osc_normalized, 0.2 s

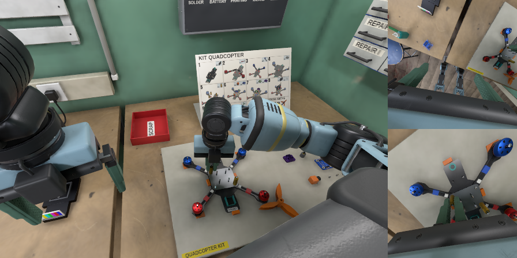R 456 -233 879, 0 0 -100, -43 -90 0, 11. L 360 68 1097, 0 0 -100, 0 -100 0, 110. Base. Head -25 43. Camera 163 -35 1370, 66 -31 -68, -42 -91 0

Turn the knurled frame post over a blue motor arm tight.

[-0.002, 0.002, 0.000, -0.003, 0.002, -0.010, 1.00, 0.000, 0.000, 0.000, 0.000, 0.000, 0.000, -1.00, 0.000, 0.000, 0.000, 0.000, 0.000]
